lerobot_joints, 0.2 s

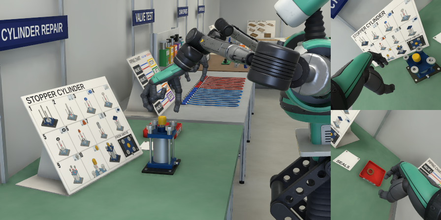R joints 47 75 -19 128 69 -89 42, 444 -291 231, 0 0 -100, 100 -1 0, 22, tips 15 22 124, 15 73 126, 7 44 74, -10 40 66, -21 39 59. L joints 124 68 -104 127 73 -74 62, 465 201 221, 1 -1 -100, -100 0 -1, 60, tips 15 -9 124, 24 -84 125, 6 -84 125, -10 -40 66, -22 -39 60. Torso joints 268. Base. Camera 178 1563 525, 20 -96 -22, -98 -20 0
{"right_j1.pos": 47.1, "right_j2.pos": 74.6, "right_j3.pos": -18.6, "right_j4.pos": 127.7, "right_j5.pos": 69.3, "right_j6.pos": -88.8, "right_j7.pos": 41.7, "right_grip.pos": 23, "right_thumb_x.pos": 15.3, "right_thumb_y.pos": 21.6, "right_thumb_z.pos": 124.1, "right_index_x.pos": 15.4, "right_index_y.pos": 72.7, "right_index_z.pos": 125.9, "right_middle_x.pos": 6.5, "right_middle_y.pos": 43.8, "right_middle_z.pos": 73.7, "right_ring_x.pos": -10.3, "right_ring_y.pos": 40.5, "right_ring_z.pos": 65.8, "right_little_x.pos": -21.1, "right_little_y.pos": 39.0, "right_little_z.pos": 59.3, "left_j1.pos": 123.8, "left_j2.pos": 67.7, "left_j3.pos": -103.9, "left_j4.pos": 126.7, "left_j5.pos": 73.5, "left_j6.pos": -74.1, "left_j7.pos": 62.0, "left_grip.pos": 63, "left_thumb_x.pos": 14.7, "left_thumb_y.pos": -9.3, "left_thumb_z.pos": 124.2, "left_index_x.pos": 23.8, "left_index_y.pos": -84.4, "left_index_z.pos": 125.1, "left_middle_x.pos": 5.7, "left_middle_y.pos": -84.4, "left_middle_z.pos": 124.8, "left_ring_x.pos": -9.7, "left_ring_y.pos": -40.4, "left_ring_z.pos": 66.0, "left_little_x.pos": -21.6, "left_little_y.pos": -38.7, "left_little_z.pos": 59.5, "t1.pos": 268.0, "forward.pos": 0.0, "left.pos": 0.0, "turn_left.pos": 0.0}

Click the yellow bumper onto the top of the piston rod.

{"right_j1.pos": 47.1, "right_j2.pos": 74.6, "right_j3.pos": -18.7, "right_j4.pos": 127.8, "right_j5.pos": 69.3, "right_j6.pos": -88.9, "right_j7.pos": 41.7, "right_grip.pos": 23, "right_thumb_x.pos": 15.1, "right_thumb_y.pos": 21.1, "right_thumb_z.pos": 124.1, "right_index_x.pos": 15.4, "right_index_y.pos": 71.8, "right_index_z.pos": 125.9, "right_middle_x.pos": 6.5, "right_middle_y.pos": 44.0, "right_middle_z.pos": 73.6, "right_ring_x.pos": -10.4, "right_ring_y.pos": 40.6, "right_ring_z.pos": 65.0, "right_little_x.pos": -21.1, "right_little_y.pos": 39.7, "right_little_z.pos": 58.5, "left_j1.pos": 124.3, "left_j2.pos": 77.3, "left_j3.pos": -102.5, "left_j4.pos": 128.0, "left_j5.pos": 75.2, "left_j6.pos": -74.8, "left_j7.pos": 52.9, "left_grip.pos": 63, "left_thumb_x.pos": 14.7, "left_thumb_y.pos": -9.3, "left_thumb_z.pos": 124.3, "left_index_x.pos": 24.0, "left_index_y.pos": -84.8, "left_index_z.pos": 125.1, "left_middle_x.pos": 5.7, "left_middle_y.pos": -84.5, "left_middle_z.pos": 124.8, "left_ring_x.pos": -9.8, "left_ring_y.pos": -40.5, "left_ring_z.pos": 66.1, "left_little_x.pos": -21.5, "left_little_y.pos": -38.7, "left_little_z.pos": 59.6, "t1.pos": 267.9, "forward.pos": 0.0, "left.pos": -0.1, "turn_left.pos": 0.0}
